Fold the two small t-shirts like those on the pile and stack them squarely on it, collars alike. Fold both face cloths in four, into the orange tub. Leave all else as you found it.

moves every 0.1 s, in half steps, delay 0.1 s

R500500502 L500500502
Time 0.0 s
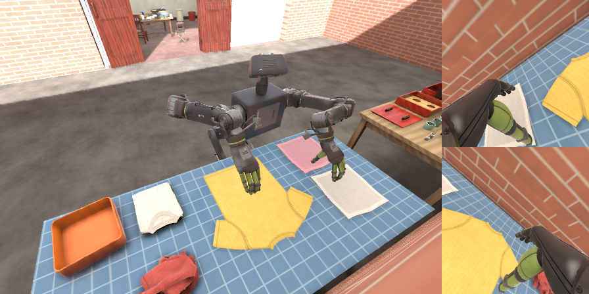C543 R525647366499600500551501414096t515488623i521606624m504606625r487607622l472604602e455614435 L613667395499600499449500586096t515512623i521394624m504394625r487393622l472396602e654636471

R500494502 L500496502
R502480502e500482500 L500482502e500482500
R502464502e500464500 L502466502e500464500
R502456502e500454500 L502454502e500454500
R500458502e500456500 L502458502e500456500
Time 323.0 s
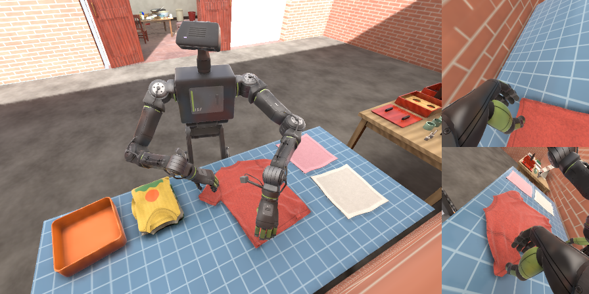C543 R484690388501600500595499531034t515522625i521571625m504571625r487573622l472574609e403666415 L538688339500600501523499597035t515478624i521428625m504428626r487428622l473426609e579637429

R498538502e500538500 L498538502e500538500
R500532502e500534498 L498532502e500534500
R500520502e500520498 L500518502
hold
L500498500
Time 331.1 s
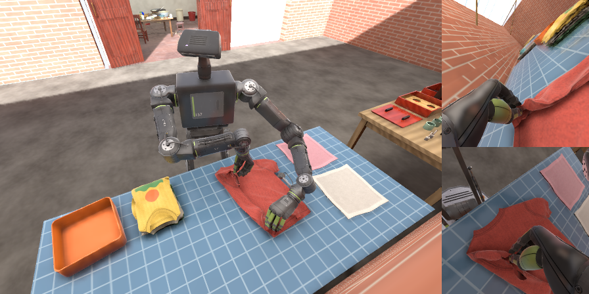C543 R520691411461587471569549553000t515541625i521553626m502548626r488546622l472549610e451644401 L551696347465586462573550546000t515461625i520446626m504448626r487452622l473451609e589662448

R523526518493494507500 L509508507491514508500
R521526519493494507500 L507508507493512507500
R519524517495496507500 L507508507493510505500
R518524513495496505500 L507508507493510505500
R516524513495496505500 L507508505495510507500
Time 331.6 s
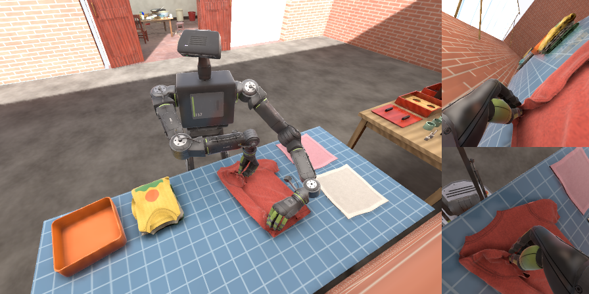C543 R527697415456582464563557553000t515542625i521553626m502548626r488546622l472549610e461643405 L553698349455580460574558533000t515461625i520446626m504448626r487452622l473451609e586665446

R512520512 L505506503497508505500
R505510507498498500500 L500502502498504502500
L498500502
hold
hold
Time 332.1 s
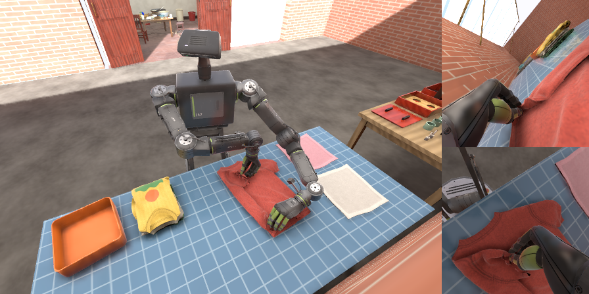C543 R528700416456581462561559553000t515542625i521553626m502548626r488546622l472549610e464644406 L554699349452578460574561530000t515461625i520446626m504448626r487452622l473451609e584665444

hold
hold
R496500501
L496500501
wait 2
L498498502498500500500
R498500502
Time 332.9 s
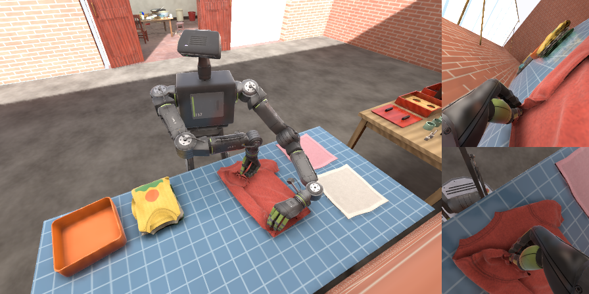C543 R528700416456581462561558553000t515542625i521553626m502548626r488546622l472549610e463644406 L553699349452578460574561529000t515461625i520446626m504448626r487452622l473451609e584665444

R503492504497500505500
R509484507493500507500 L498498500500502500500
R513484508491500508500
R513488508491500510500 L498496500498502500500
R513496506491500510500 L496496501498504500500
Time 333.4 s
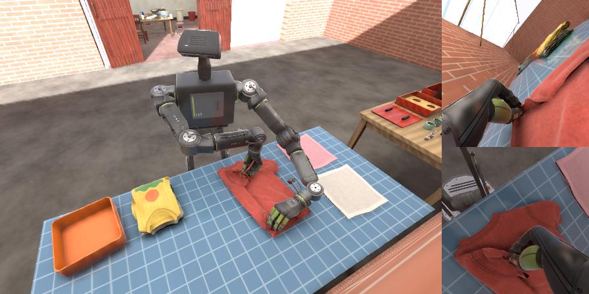C543 R531696417451576457557565550000t515542625i521553626m502548626r488546622l472549610e470641409 L554698349451577460574561528000t515461625i520446626m504448626r487452622l473451609e583665444

R511502506493500509500 L496496501498504500500
R507504505495500505500 L498496500
L498496502498502500500
hold
hold
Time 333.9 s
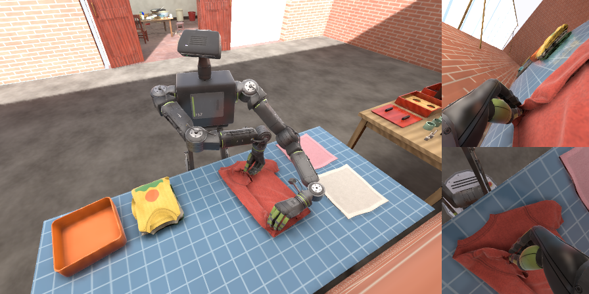C543 R532696418448572455554569547000t515542625i521553626m502548626r488546622l472549610e474640412 L553697349450577460574562525000t515461625i520446626m504448626r487452622l473451609e583664443

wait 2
L498500500
hold
Rt504530485i498482492m503492495r499502500l500501500 Lt504468485i499517492m500509495r500499500l500499500
Rt502514493i499494497m502501498r499506501l499505500 L500498502500500498500t502483493i500504498m500500498r500492500l498492501
Rt500491499i499510499m500516500r499518501l498517501 L503496504t501506499i502492499m500490499r499483501l498480501
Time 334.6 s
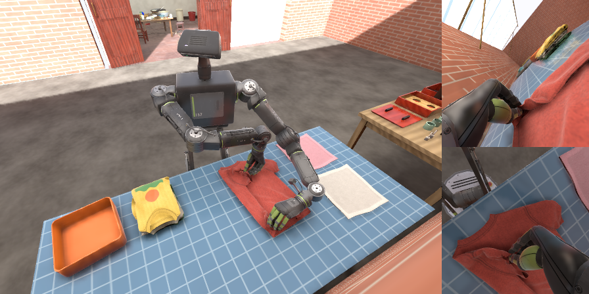C543 R533696418448572455554569547000t515542625i523553626m503549626r487547622l472550609e474640412 L553697349450577460574562525000t513461625i517446626m504448626r487452622l473450609e583664442

Rt499480500i499517500m501520500r500519500l499523500 Lt502517500i504484500m500486500r500482500l500478500
Rt500477501i499516500m501517500l501516500e500508502 Lt501521500i502484500m500482500r501482500l501487499
Rt500485501i500511500m501511500r501508499l501508499 L496500501502500500500t500514500i501488500m500488500r501490499l501493499
Rt500495500m500505500r500507499l502504499 Lt500505500i501496500m500494500l501497499
Rm500502500 Lm500499500
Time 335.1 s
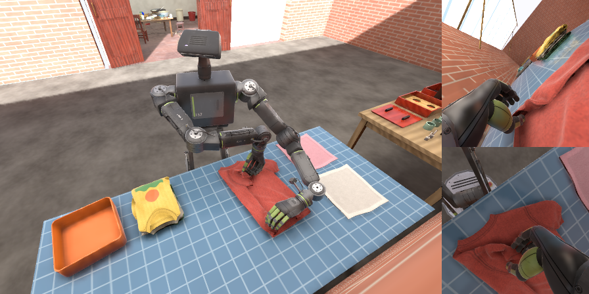C543 R532696418448572455554569547035t515521624i521572626m504571625r488568622l471572610e474641412 L554697349450577461575561526035t515479624i521428626m504428625r487428622l472428609e583663442

Rt500501500r500503500l501502500
Ll500499500
Ri500499500
R496496501503502495500 L496494503501500494500
R493488497510504488500 L494486503502500488500
R491482495513504484500 L494478503505500481500
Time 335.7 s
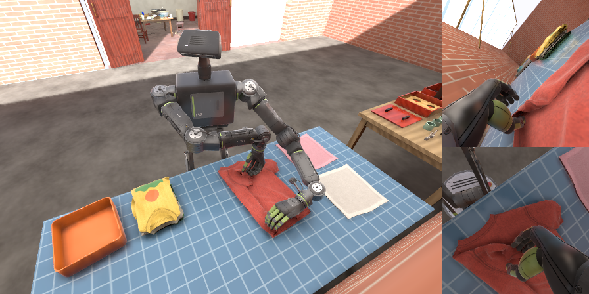C543 R532696418449574457556567548035t515522624i521572626m504572625r487573622l473574609e471641410 L554696349452579461576559526036t515479625i521428626m504428625r487428621l473426609e585663443

R489482494515504481500e457498473 L494476503506502477500
R489484494517504479500e450490470 L492478503506502475500
R487486494518506477500e444498471 L492482503506504473500
R485492494518506475500e441508473 L490488504507504470500
R483500493520504474500e439508476 L487494504507504470500
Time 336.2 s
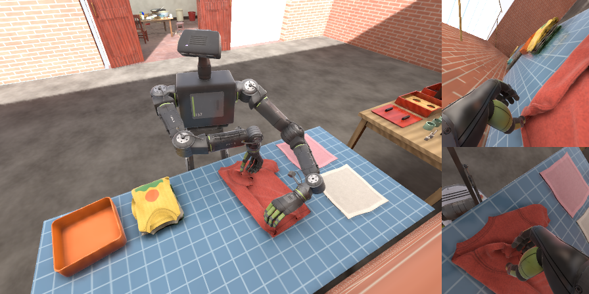C543 R530692417463589471570546554035t515522624i521571626m504572625r487573622l473574609e458641403 L553691350471590467588538527036t515479625i521428626m504428625r487428621l473425609e589655443

R480502491520504472500e431506477 L480498503507506468500
R478502491520506472500e428514482 L478500502507506468500
R477504494522506472500e427532490 L476500500505508469500
R479506493522504472500e429542498 L476500500505508467500
R478508491519504470500 L476500500505508467500
